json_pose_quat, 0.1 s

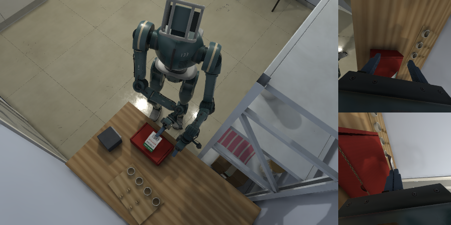R 525 51 150, 90 -38 -23, 20 -11 97, 0. L 589 201 192, 40 -17 -90, 84 -34 43, 75. Base. Camera 984 169 1671, -38 -6 -92, -32 95 7
{"right": {"position": [0.525, 0.051, 0.150], "rotation": [0.514, 0.657, 0.428, 0.349], "gripper": 0.000}, "left": {"position": [0.589, 0.201, 0.192], "rotation": [0.185, 0.809, 0.544, 0.120], "gripper": 0.075}, "base": [0.000, 0.000, 0.000]}

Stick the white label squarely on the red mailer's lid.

{"right": {"position": [0.525, 0.050, 0.146], "gripper": 0.004}}
